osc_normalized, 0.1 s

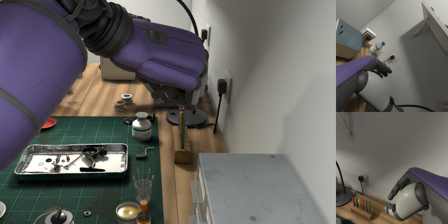R 863 2 260, 12 50 -86, 99 3 15, 3, tips 27 60 217, 30 102 218, 9 77 128, -17 70 114, -37 69 102. L 739 524 331, 92 -40 -1, -37 -85 37, 168, tips 26 18 216, 37 -182 218, 7 -183 219, -22 -184 213, -49 -181 180. Camera 818 -739 563, 4 91 -42, 100 -3 3

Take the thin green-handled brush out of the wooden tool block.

[0.015, 0.046, -0.017, -0.040, 0.017, 0.030, 0.90, 0.000, 0.000, 0.000, 0.000, 0.000, 0.000, 0.000, 0.000, 0.000, 0.000, 0.000, 0.000, 0.000, 0.000, 0.000, 0.000, 0.000, 0.000, 0.000, 0.000, 0.000, -1.00, 0.000, 0.000, 0.000, 0.000, 0.000, 0.000, 0.000, 0.000, 0.000, 0.000, 0.000, 0.000, 0.000, 0.000, 0.000]
